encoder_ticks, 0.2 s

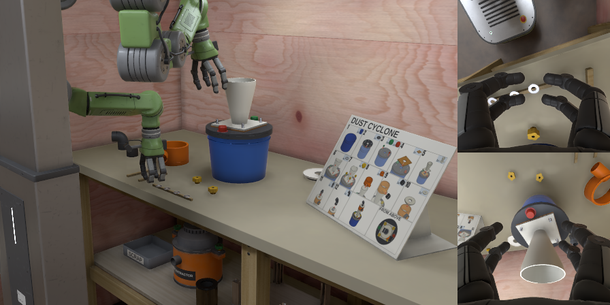R joints -35 6 76 34 41 -138 5, 531 57 331, 22 -8 -97, 21 98 -3, 91, tips 18 -56 147, 18 51 147, -18 51 147, -18 -50 147. L joints -13 -42 58 67 31 -100 -66, 342 136 29, 0 0 -100, 35 94 0, 25, tips 18 21 131, 18 -21 131, -18 -21 130, -18 20 131. Torso joints 822. Base. Camera -667 -1256 594, 67 69 -27, 72 -70 0
1654,2121,2908,2438,2514,480,2099,91,18,-56,147,18,51,147,-18,51,147,-18,-50,147,1897,1572,2710,2811,2401,907,1296,25,18,21,131,18,-21,131,-18,-21,130,-18,20,131,822,0,0,2048

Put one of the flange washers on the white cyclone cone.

1665,2002,2940,2505,2550,484,2002,75,18,-49,147,18,40,141,-18,40,141,-18,-38,139,1898,1573,2710,2810,2401,906,1295,25,18,20,130,18,-20,130,-18,-21,130,-18,20,130,822,0,0,2048
